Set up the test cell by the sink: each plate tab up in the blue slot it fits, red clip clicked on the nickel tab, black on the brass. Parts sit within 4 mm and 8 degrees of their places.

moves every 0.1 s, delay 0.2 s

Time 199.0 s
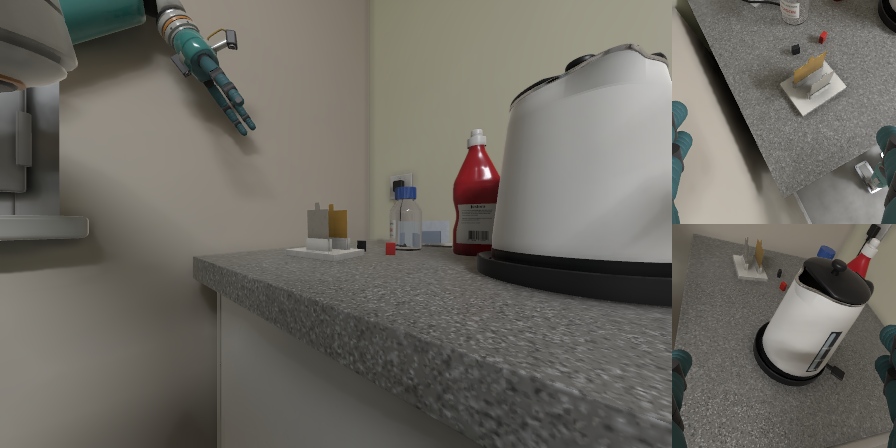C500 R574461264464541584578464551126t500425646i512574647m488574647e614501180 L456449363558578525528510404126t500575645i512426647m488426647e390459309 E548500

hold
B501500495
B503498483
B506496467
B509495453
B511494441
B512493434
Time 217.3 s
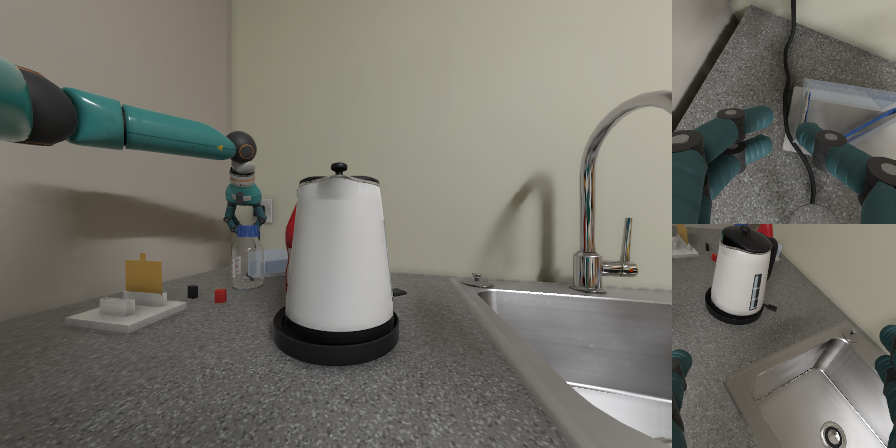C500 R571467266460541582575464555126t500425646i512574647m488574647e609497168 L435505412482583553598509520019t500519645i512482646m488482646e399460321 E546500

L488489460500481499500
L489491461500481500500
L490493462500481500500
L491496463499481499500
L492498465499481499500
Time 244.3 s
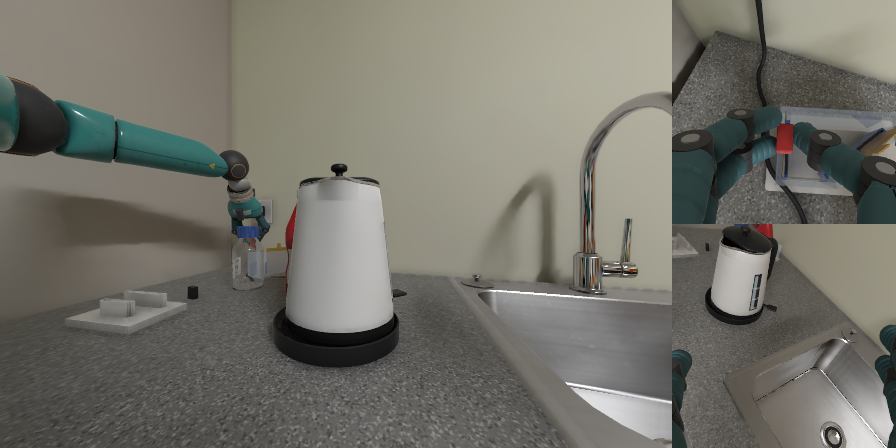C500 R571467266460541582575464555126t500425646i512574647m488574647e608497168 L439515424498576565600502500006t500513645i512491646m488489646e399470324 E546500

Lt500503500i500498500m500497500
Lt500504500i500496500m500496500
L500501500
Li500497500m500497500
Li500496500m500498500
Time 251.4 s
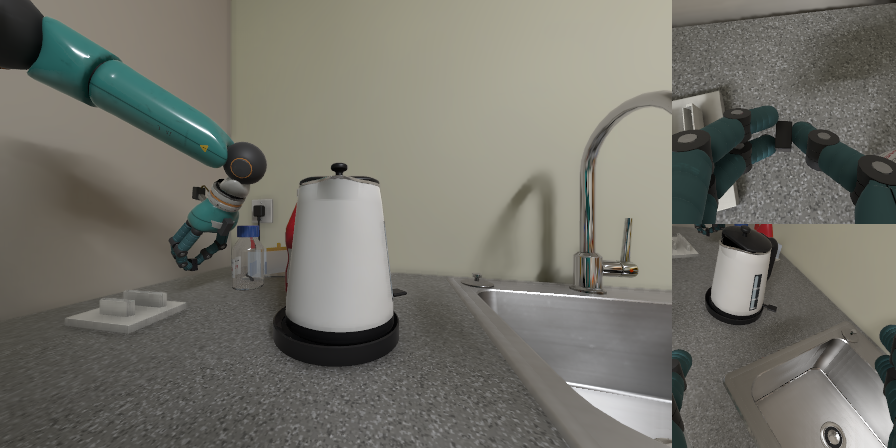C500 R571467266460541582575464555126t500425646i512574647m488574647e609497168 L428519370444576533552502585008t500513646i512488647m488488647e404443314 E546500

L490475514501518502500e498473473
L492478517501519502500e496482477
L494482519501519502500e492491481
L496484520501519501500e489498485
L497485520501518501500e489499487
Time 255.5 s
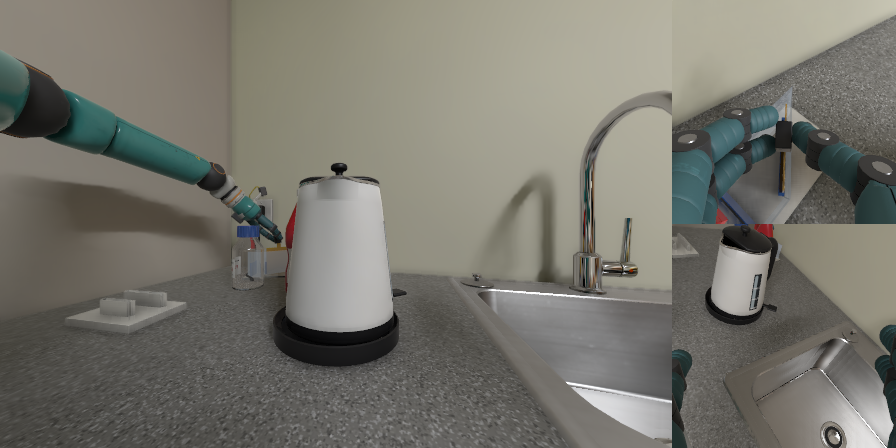C500 R571467266460541582575464555126t500425646i512574647m488574647e609497168 L457512423558566548562503421008t500513646i512488647m488488647e401464324 E546500

L502502501497500503500
L502503501496500504500
L502504501496500505500
L501504501497500505500
L500503500497500505500
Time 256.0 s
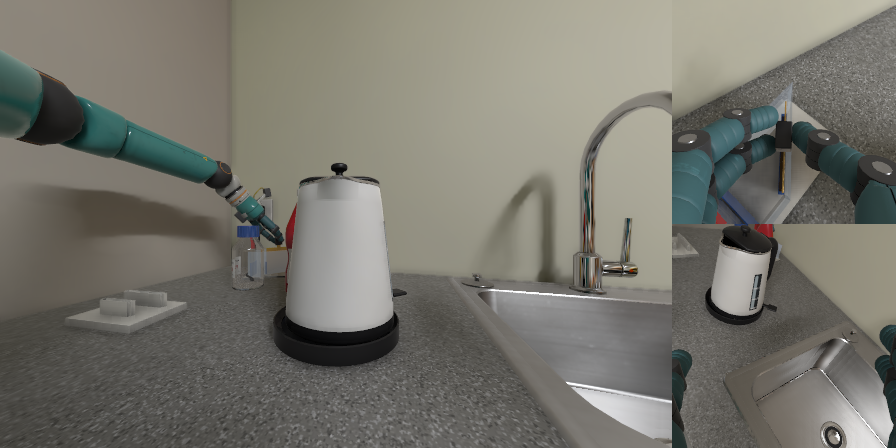C500 R571467266460541582575464555126t500425646i512574647m488574647e609497168 L458514424553572544561503421008t500513646i512488647m488488647e404466327 E546500

L500502500
hold
hold
Lt500497499m500502499
Lt500499500i500501500m500501500
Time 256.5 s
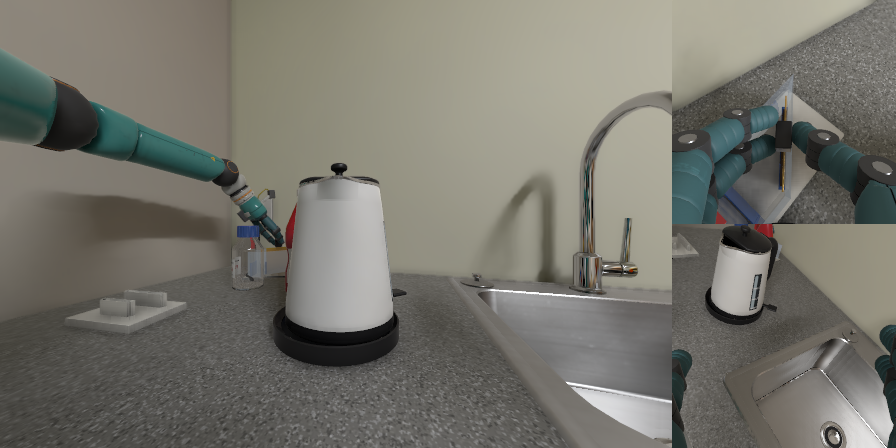C500 R571467266460541582575464555126t500425646i512574647m488574647e609497168 L458515424549576542561504421008t500513646i512488647m488488647e406467328 E546500

Lt500501500i500499500m500499500
Lt500502500i500498500m500498500
Lt500504500i500496500m500496500
Li500496500m500496500
hold
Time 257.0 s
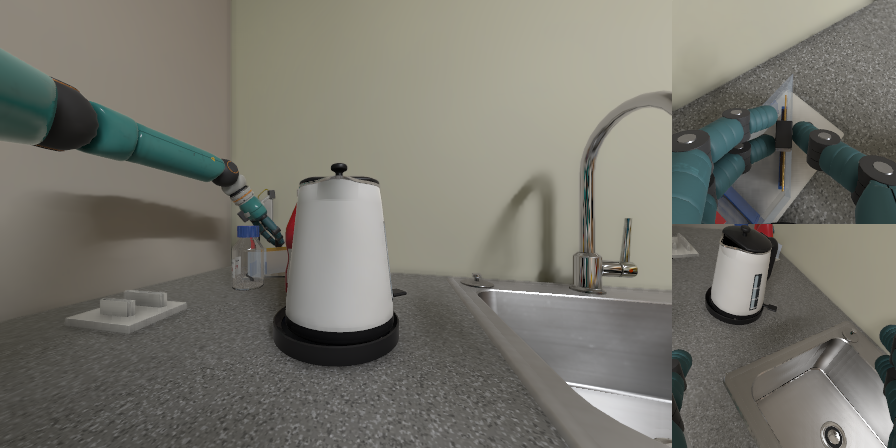C500 R571467266460541582575464555126t500425646i512574647m488574647e609497168 L458515424549576542561504421011t500514646i512487647m488487647e406467328 E546500

Li500499500m500499500
L500499500
L500495500
L500490500
L500487500t500500499
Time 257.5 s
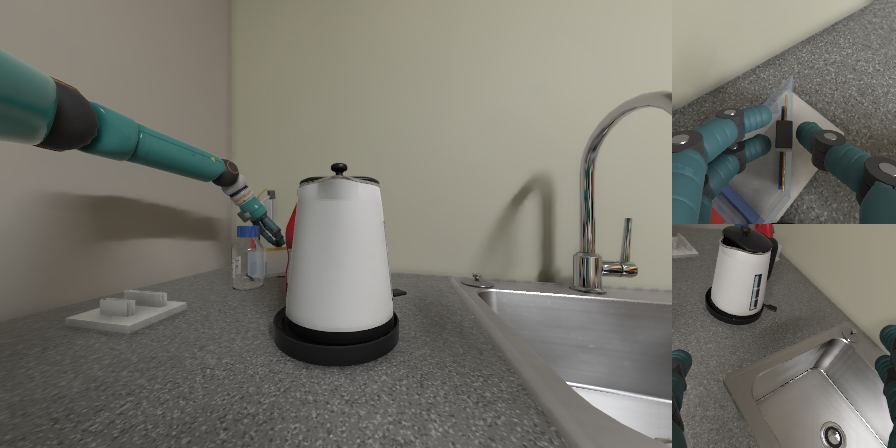C500 R571467266460541582575464555126t500425646i512574647m488574647e609497168 L458515424549576542561504421017t500517646i512483647m488484647e406466328 E546500

L500487501t500494499i500506499m500505499
L502489501m500506499
L504492501t500495500i500506500
L504497501t500496500i500505500m500505500
L503501501t500496500i500505500m500504500
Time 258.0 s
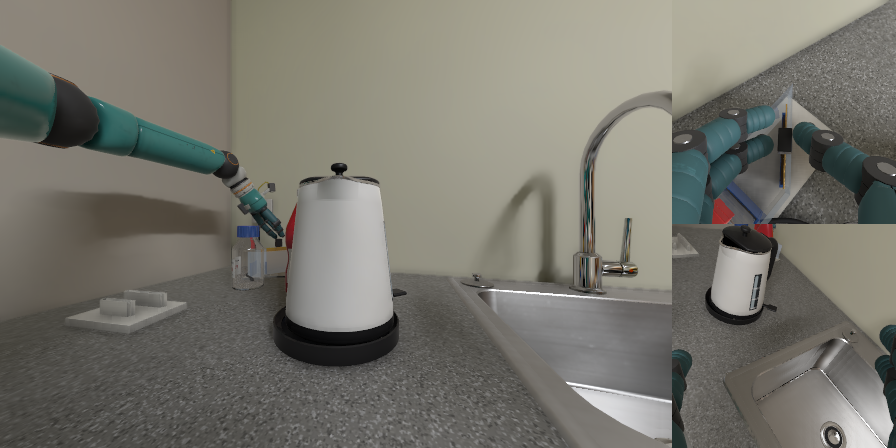C500 R571467266460541582575464555126t500425646i512574647m488574647e609497168 L458509424549576542561504421010t500514645i512487647m488487647e406466328 E546500

L502505501t500495500i500506499m500504500
L500507501t500496500i500505500m500505500
L499508501t500499500i500501500m500501500
L499510501t500493497i500505498m500505498
L499513501t500483491i500514493m500513494
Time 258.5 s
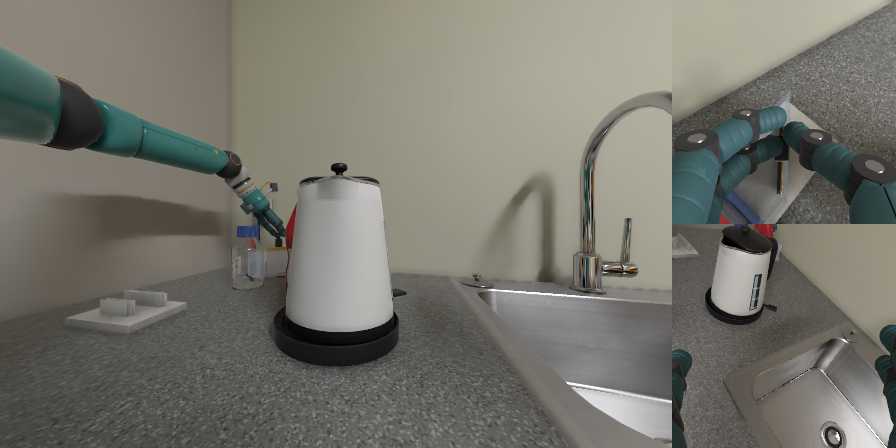C500 R571467266460541582575464555126t500425646i512574647m488574647e609497168 L460510424550576542561504421000t500507645i512495647m488494646e407466329 E546500

L499516500t500474483i500521488m500520490
L500519499
L500521498t500484490i500514493m500513495
L500521498t500491495i500508496m500506499
Lt500498499i500503499m500501501
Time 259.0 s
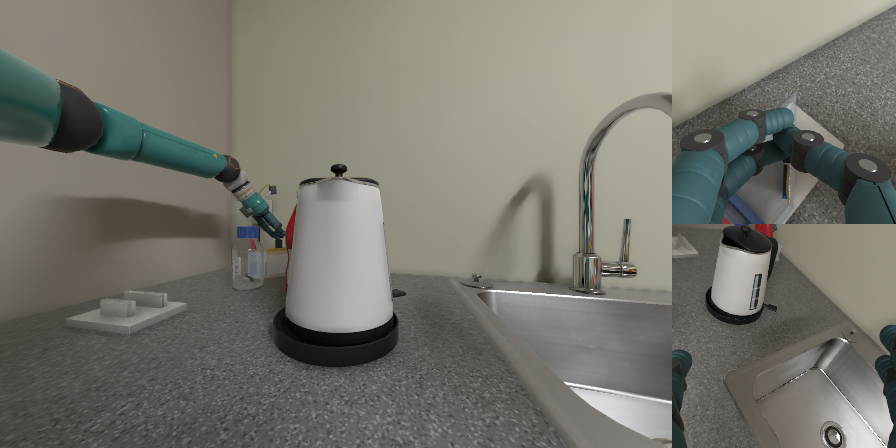C500 R571467266460541582575464555126t500425646i512574647m488574647e608498169 L459511426550574544562505422000t500501642i512499645m488499642e407467329 E546500

hold
Lt500499500i500505498m500504498
L502509498i500506497m500506498
L501498499t500497499i500508497m500507498
L500484501499500501500
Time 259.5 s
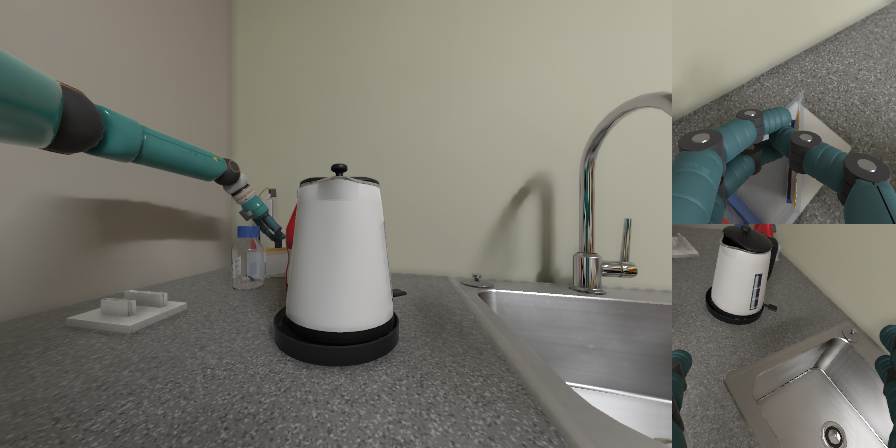C500 R571467266460541582575464555126t500425646i512574647m488574647e609498168 L459513426550575543562504422000t500499641i512497646m488496645e407467329 E546500

L498479500t500501500i500502499m500501499
L497489495t500511502i500491500m500492501
L498500491t500518503i500484501m500485502
L498506491t500518503i500484502m500485502
L499511494t500512502
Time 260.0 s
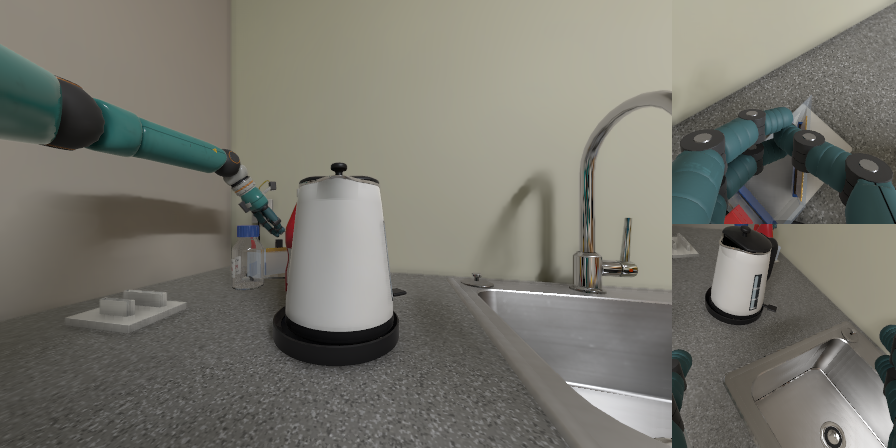C500 R571467265460541582575464555126t500425646i512574647m488574647e609497168 L458508424549576542562504421000t500502642i512497645m488496645e407466329 E546500

L499514497t500502500i500498500m500498500
L500514499t500498500
L500512500i500502500
L500512500t500499501
L499511501t500497501i500505500m500505500
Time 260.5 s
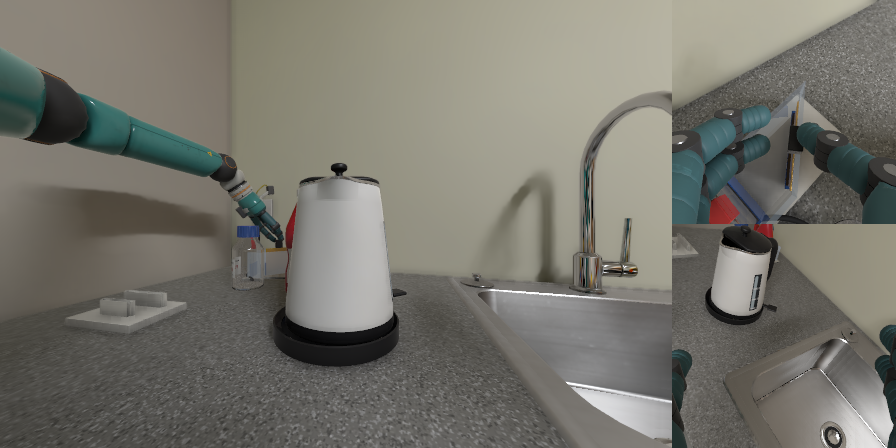C500 R571467265460541582575464555126t500425646i512574647m488574647e608497168 L458512422550575543562504422016t500517645i512483646m488484647e404465327 E546500

Lt500502501i500505500
Lt500503501i500505500m500505500
Li500505500m500505500
Li500505500m500505500
Lt500503501i500505500m500505500
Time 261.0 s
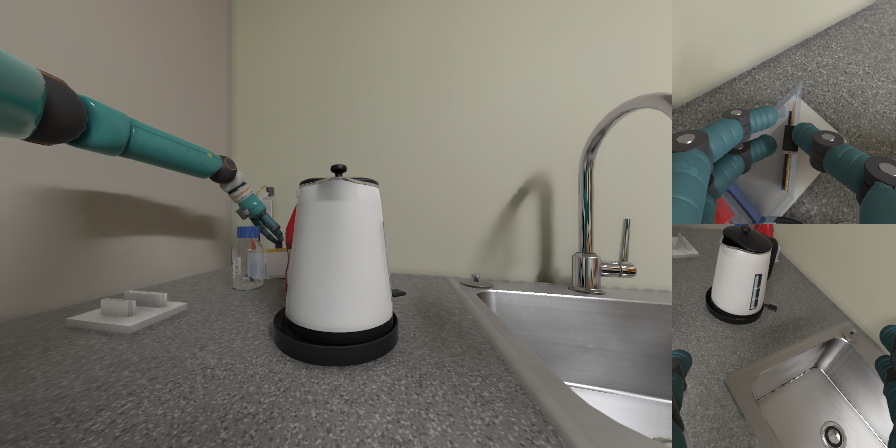C500 R571467266460541582575464555126t500425646i512574647m488574647e608498169 L458513422550575543562503422009t500515644i512489647m488489647e404465327 E546500

Li500505500m500505500
Lt500500501i500502499m500501499
Lt500497500i500502498m500502498
hold
L498508501
L498505502t500499500m500503499
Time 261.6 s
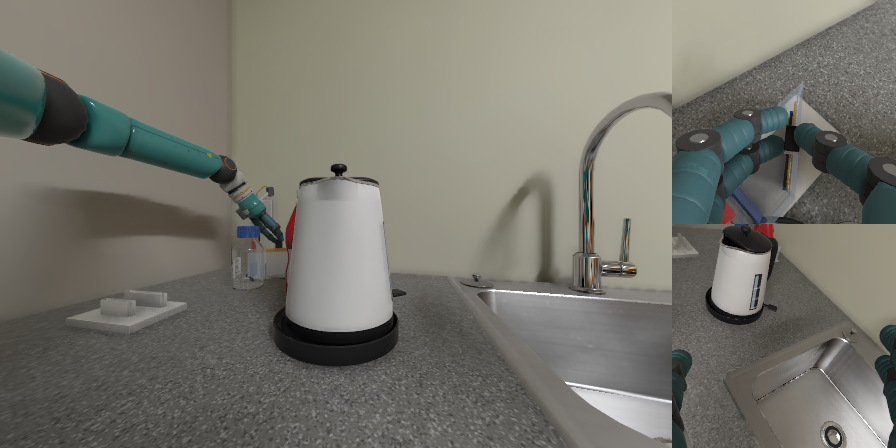C500 R571467266460541582575464555126t500425646i512574647m488574647e608497169 L458513422550575543562503421003t500515644i512495645m488493646e404465327 E546500

L498503502
Lt500498500i500501500
Lt500497500m500504499
Lt500496499i500502499m500504498
Lt500495499i500503499m500505498
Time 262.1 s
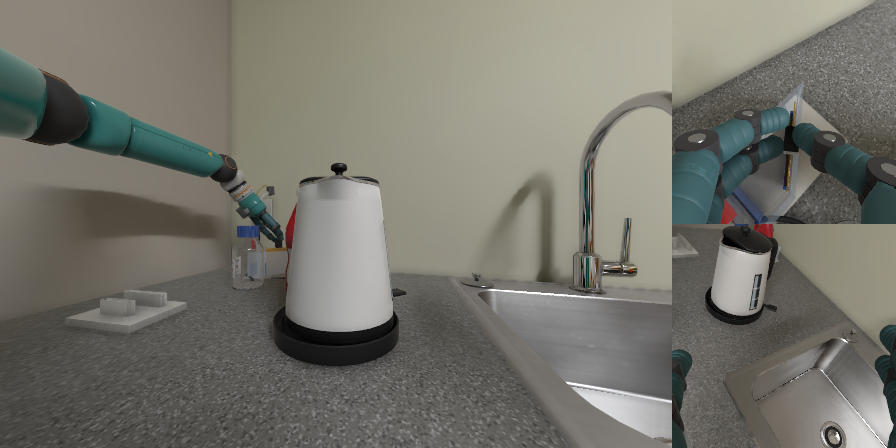C500 R571467266460541582575464555126t500425646i512574647m488574647e609497168 L458512422550576542562503421003t500514644i512496645m488493646e404465327 E546500

L499502501t500496499i500501500m500504498
L498498501t500501500i500494501m500497499
L499496500499501500500t500505501i500486502m500490500
L502496497498503499500t500506502i500484502m500488501
L503499496498503499500
L502500498499502499500t500503501
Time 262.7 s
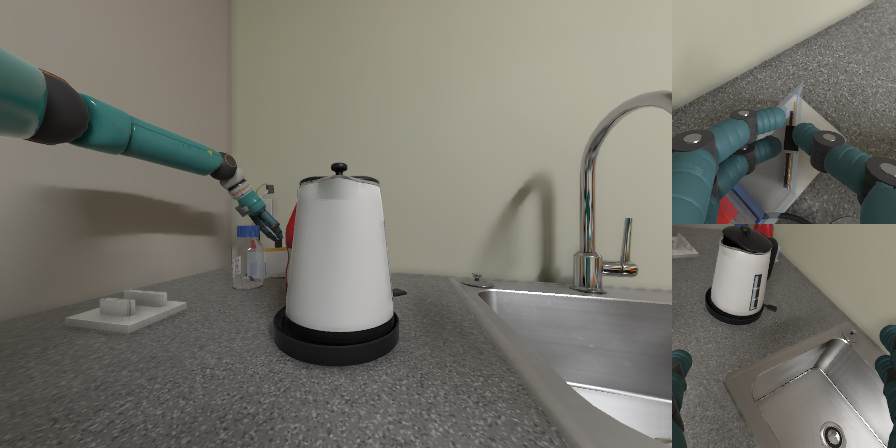C500 R571467266460541582575464555126t500425646i512574647m488574647e609497168 L458511421551576540560502420013t500517645i512487646m488487646e404465327 E546500

L501501499m500498500
hold
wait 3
L500502500
hold
hold
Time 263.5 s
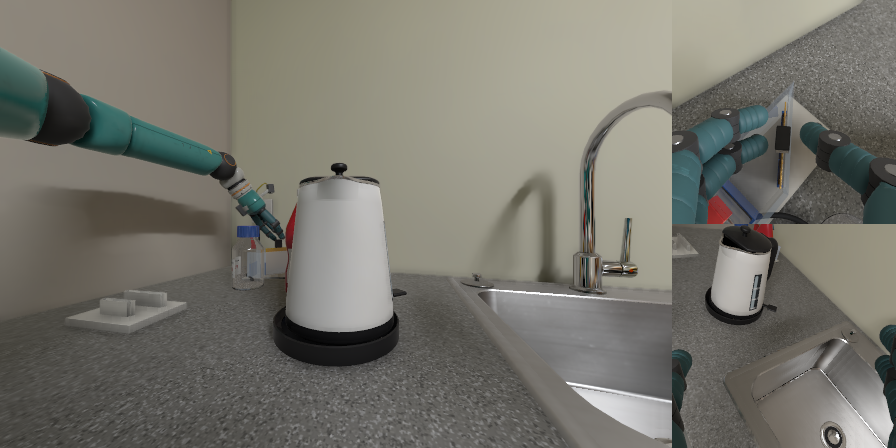C500 R571467266460541582575464555126t500425646i512574647m488574647e609497168 L459511420552576539559501419022t500520646i512481647m488481647e404465327 E546500

hold
L499505501t500499500i500501500m500501500
L499510501t500497500i500504500m500503500
L499511501t500496499i500503499m500503499
L499508500t500497500i500503500m500502500
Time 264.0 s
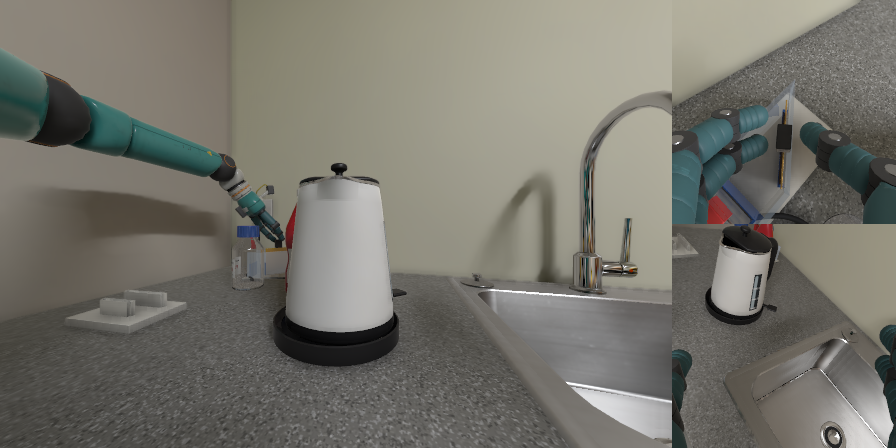C500 R571467266460541582575464555126t500425646i512574647m488574647e609497168 L458513421552576538559501419020t500519646i512482647m488482647e404466327 E546500

L500504500t500497499i500502499m500502499
Lt500501500i500499500m500499500
L500501500t500497499i500502499m500502499
Lt500498501i500502501m500502501
Lt500496501i500504501m500504501
L500500500t500501501
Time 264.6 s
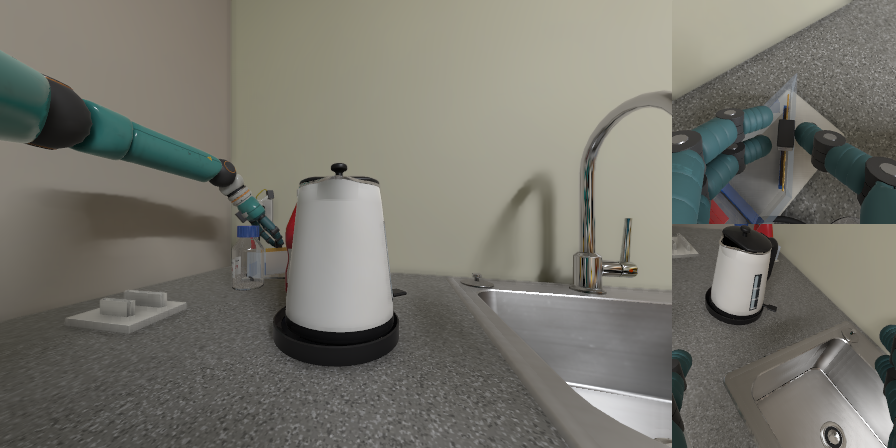C500 R571467266460541582575464555126t500425646i512574647m488574647e609497168 L458515421552576538559501419014t500516645i512485646m488484646e404466327 E546500

Lt500502500i500505500m500505500
Li500506500m500506500
Li500506500m500506500
Li500506500m500506500
Lt500496499i500501499m500502499
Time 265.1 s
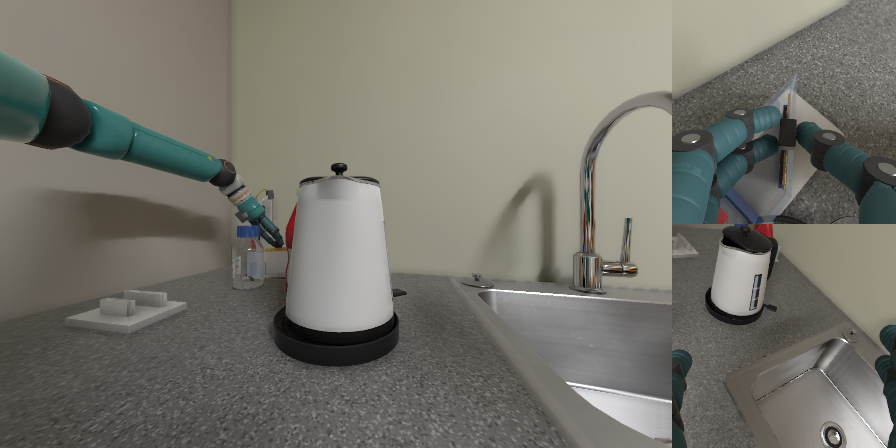C500 R571467266460541582575464555126t500425646i512574647m488574647e609497168 L458515421552576539559501419009t500517646i512491647m488491647e404466327 E546500

Lt500492497i500502498m500503498
Lt500488496i500504497m500505497
Li500506497m500506497
L500499500i500507497m500507497
L500496500
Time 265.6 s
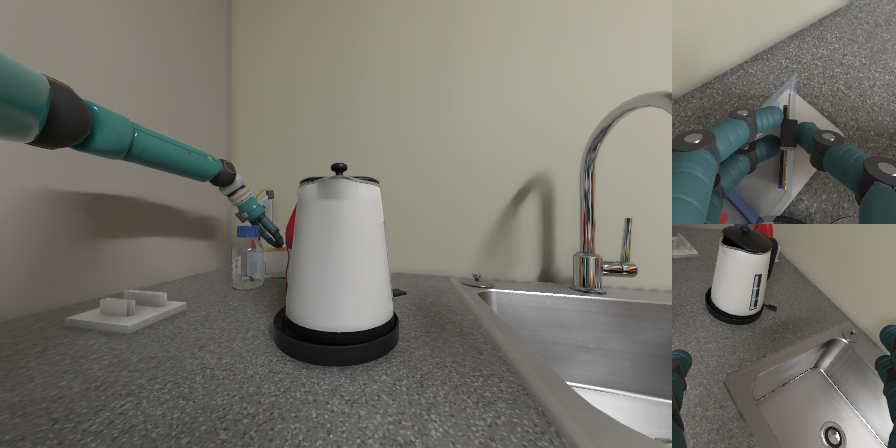C500 R571467266460541582575464555126t500425646i512574647m488574647e609497168 L458515421552576538559501419007t500515645i512491647m488491647e404466327 E546500

L500494500
L500495500
hold
hold
hold
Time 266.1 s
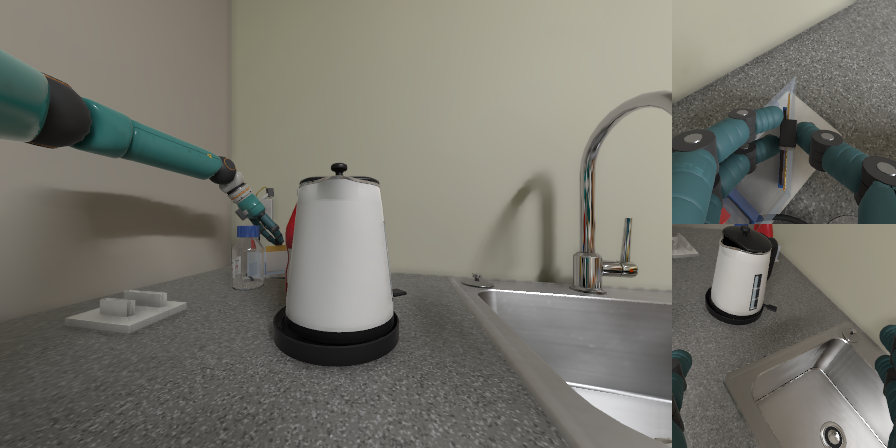C500 R571467266460541582575464555126t500425646i512574647m488574647e609497168 L458514421552576539559501419007t500515645i512491647m488491647e404466327 E546500

L500503500t500484493i500513494m500513494
L500506500
L500506500t500495498i500504498m500504498
Lt500501500i500499500m500499500
Lt500503500i500497500m500497500
Lt500504500i500496500m500496500
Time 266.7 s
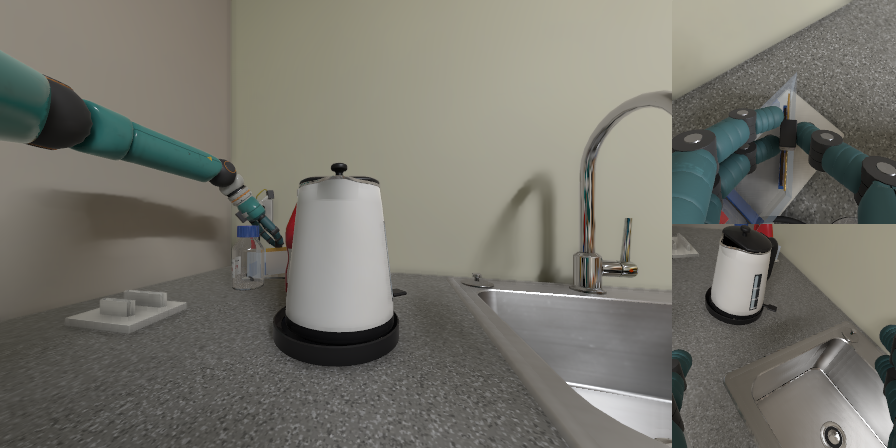C500 R571467266460541582575464555126t500425646i512574647m488574647e609497168 L458515421552576539559501419008t500516646i512490647m488490647e404466327 E546500

Lt500504500i500496500m500495500
Li500494500m500494500
Lt500499500
L500498500
L500491500
L499482500
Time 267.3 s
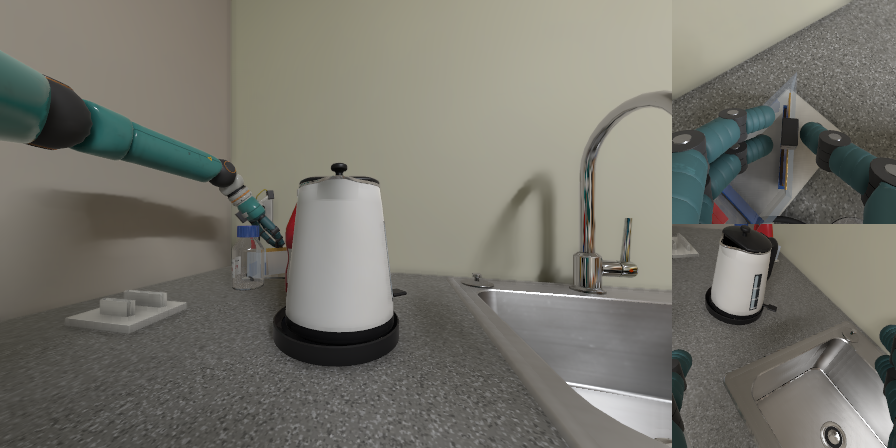C500 R571467266460541582575464555126t500425646i512574647m488574647e609497168 L458515421552576538559501419018t500519646i512484647m488484647e404466327 E546500

L498476498
L495473496t500504500i500496500m500496500
L486471490500499499500t500512500i500488500m500488500
L478469484t500520500i500480500m500480500
L474472481501500498500t500526500i500474500m500474500
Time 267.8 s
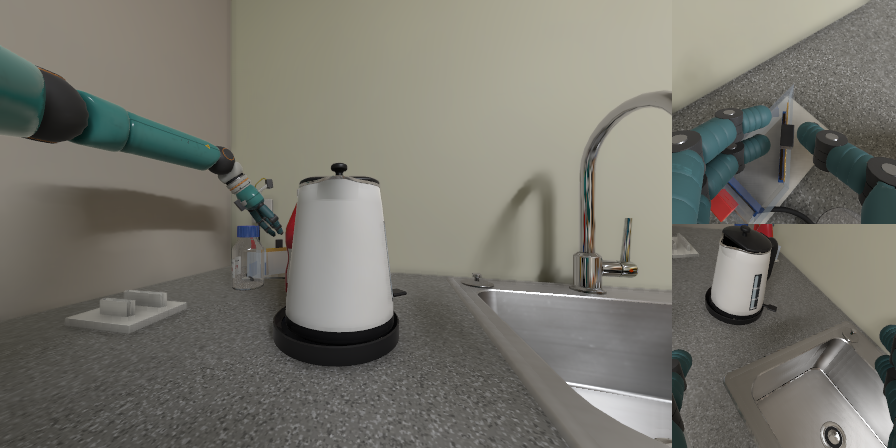C500 R571467266460541582575464555126t500425646i512574647m488574647e609497168 L457504419552576539559501419021t500519646i512482647m488482647e402462324 E546500

L475477482t500526500i500473500m500473500
L481484486
L489490491500501499500m500489499
L495496496
hold
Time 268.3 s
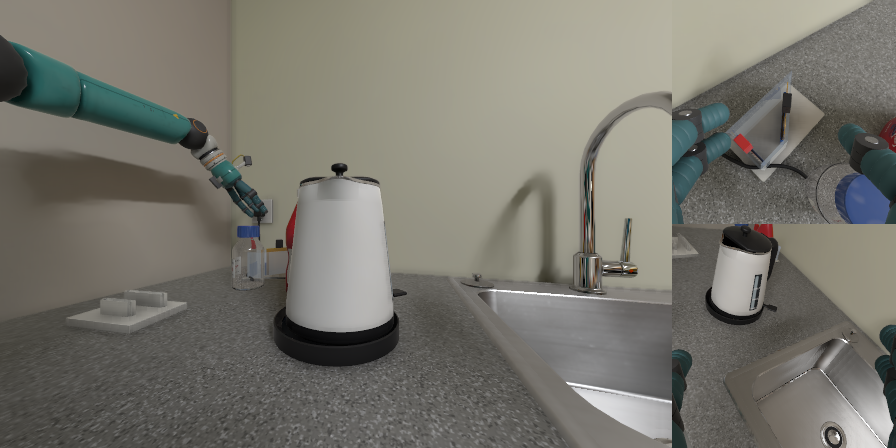C500 R571467266460541582575464555126t500425646i512574647m488574647e609497168 L445492411553574540559500420085t500552646i512450647m488449647e394455315 E546500

hold
Lt500501500
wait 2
L500499500
hold
L500499501
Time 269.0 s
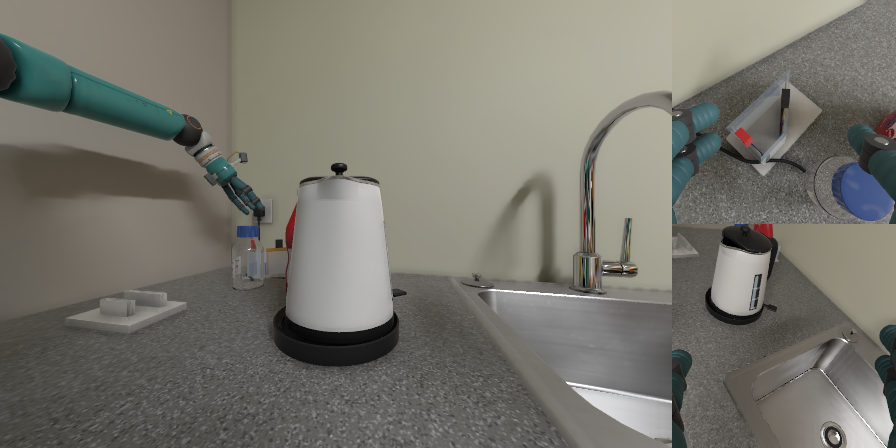C500 R571467266460541582575464555126t500425646i512574647m488574647e609497168 L444491410554574539559500419090t500554646i512447647m488447646e394455315 E546500

hold
hold
hold
hold
hold
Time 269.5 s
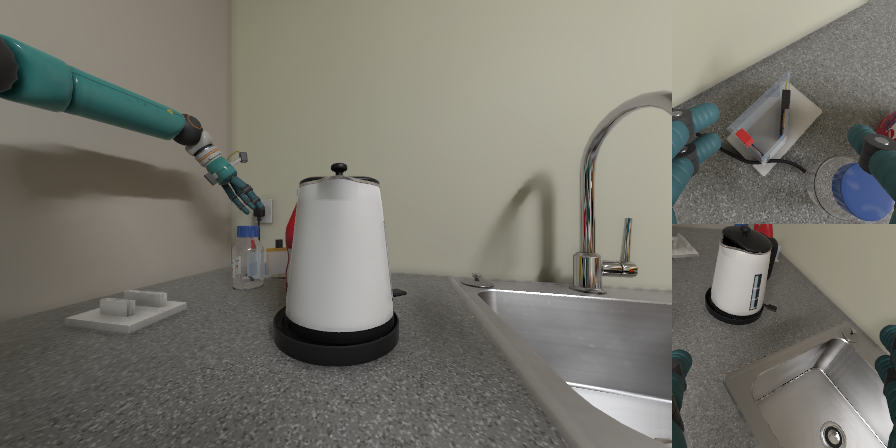C500 R571467266460541582575464555126t500425646i512574647m488574647e609497168 L444491410554574539559500419090t500554646i512447647m488447646e394455315 E546500

hold
hold
hold
hold
hold
